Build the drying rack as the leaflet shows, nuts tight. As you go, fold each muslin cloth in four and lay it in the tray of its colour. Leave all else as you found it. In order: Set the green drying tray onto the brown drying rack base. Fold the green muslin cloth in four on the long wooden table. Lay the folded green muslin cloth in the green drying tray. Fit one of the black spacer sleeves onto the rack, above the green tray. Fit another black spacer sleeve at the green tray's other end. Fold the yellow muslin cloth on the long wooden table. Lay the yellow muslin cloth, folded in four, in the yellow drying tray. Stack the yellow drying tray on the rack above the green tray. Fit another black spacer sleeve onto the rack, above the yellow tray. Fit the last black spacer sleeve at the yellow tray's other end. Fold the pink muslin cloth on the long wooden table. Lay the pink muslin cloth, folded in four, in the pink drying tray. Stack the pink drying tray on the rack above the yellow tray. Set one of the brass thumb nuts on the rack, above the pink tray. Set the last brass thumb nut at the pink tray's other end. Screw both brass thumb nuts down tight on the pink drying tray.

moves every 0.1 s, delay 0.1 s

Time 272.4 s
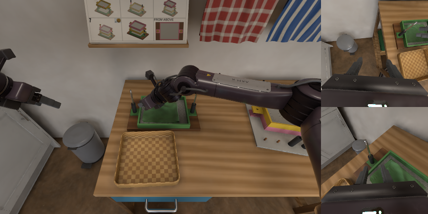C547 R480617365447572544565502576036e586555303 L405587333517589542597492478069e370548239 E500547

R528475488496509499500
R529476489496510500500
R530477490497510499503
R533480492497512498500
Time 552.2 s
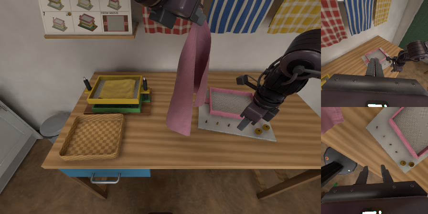C547 R576606325500600508576495564036e622529263 L522524337566550556565500424002e406503275 E500547

hold
hold
hold
hold
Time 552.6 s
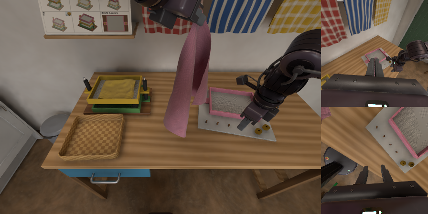C547 R576606325500600508576495564036e622529263 L522524337566550556565500424002e406503275 E500547

hold
hold
hold
hold
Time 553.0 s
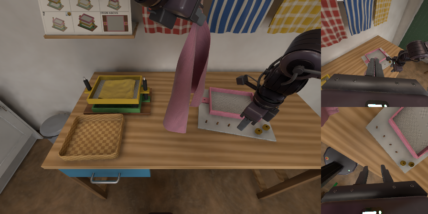C547 R576606325500600508576495564036e622529263 L522524337566550556565500424002e406503275 E500547

hold
hold
hold
hold
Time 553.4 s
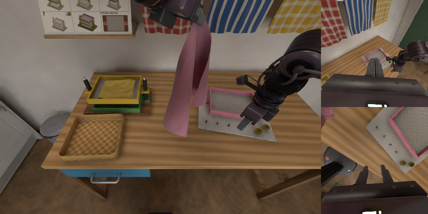C547 R576606325500600508576495564036e622529263 L522524337566550556565500424002e406503275 E500547

hold
hold
hold
hold
